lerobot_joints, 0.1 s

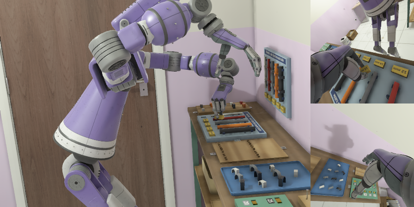R joints 41 112 9 110 97 -76 39, 423 -414 359, 0 0 -100, 96 -29 0, 96, tips 15 -12 123, 21 106 124, 4 106 125, -13 107 122. L joints 97 49 -80 84 116 -87 -94, 458 197 53, 1 0 -100, 59 81 0, 8, tips 15 -31 124, 16 -63 125, 6 -45 63, -10 -42 56. Torso joints 442. Base. Camera 154 -1756 626, 1 97 -25, 100 -3 -8
{"right_j1.pos": 40.9, "right_j2.pos": 111.8, "right_j3.pos": 9.1, "right_j4.pos": 109.9, "right_j5.pos": 96.5, "right_j6.pos": -76.5, "right_j7.pos": 39.4, "right_grip.pos": 100, "right_thumb_x.pos": 15.0, "right_thumb_y.pos": -12.0, "right_thumb_z.pos": 123.1, "right_index_x.pos": 21.1, "right_index_y.pos": 105.6, "right_index_z.pos": 124.2, "right_middle_x.pos": 4.0, "right_middle_y.pos": 106.3, "right_middle_z.pos": 125.3, "right_ring_x.pos": -12.5, "right_ring_y.pos": 106.7, "right_ring_z.pos": 121.6, "left_j1.pos": 97.2, "left_j2.pos": 49.5, "left_j3.pos": -79.9, "left_j4.pos": 84.4, "left_j5.pos": 116.1, "left_j6.pos": -87.2, "left_j7.pos": -94.5, "left_grip.pos": 8, "left_thumb_x.pos": 15.5, "left_thumb_y.pos": -30.9, "left_thumb_z.pos": 124.4, "left_index_x.pos": 15.9, "left_index_y.pos": -62.6, "left_index_z.pos": 125.3, "left_middle_x.pos": 6.1, "left_middle_y.pos": -44.6, "left_middle_z.pos": 63.2, "left_ring_x.pos": -10.1, "left_ring_y.pos": -42.5, "left_ring_z.pos": 56.5, "t1.pos": 442.2, "forward.pos": 0.0, "left.pos": 0.0, "turn_left.pos": 0.0}

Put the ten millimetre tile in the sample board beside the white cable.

{"right_j1.pos": 40.9, "right_j2.pos": 111.9, "right_j3.pos": 9.2, "right_j4.pos": 109.9, "right_j5.pos": 96.6, "right_j6.pos": -76.5, "right_j7.pos": 39.3, "right_grip.pos": 100, "right_thumb_x.pos": 14.9, "right_thumb_y.pos": -12.0, "right_thumb_z.pos": 123.1, "right_index_x.pos": 21.1, "right_index_y.pos": 105.6, "right_index_z.pos": 124.3, "right_middle_x.pos": 3.9, "right_middle_y.pos": 106.3, "right_middle_z.pos": 125.3, "right_ring_x.pos": -12.6, "right_ring_y.pos": 106.7, "right_ring_z.pos": 121.6, "left_j1.pos": 98.4, "left_j2.pos": 50.7, "left_j3.pos": -81.4, "left_j4.pos": 81.6, "left_j5.pos": 114.2, "left_j6.pos": -99.5, "left_j7.pos": -112.9, "left_grip.pos": 0, "left_thumb_x.pos": 16.2, "left_thumb_y.pos": -45.3, "left_thumb_z.pos": 120.3, "left_index_x.pos": 17.6, "left_index_y.pos": -49.9, "left_index_z.pos": 121.4, "left_middle_x.pos": 6.0, "left_middle_y.pos": -44.6, "left_middle_z.pos": 63.1, "left_ring_x.pos": -10.1, "left_ring_y.pos": -42.5, "left_ring_z.pos": 56.4, "t1.pos": 441.5, "forward.pos": 0.0, "left.pos": 0.2, "turn_left.pos": 0.0}
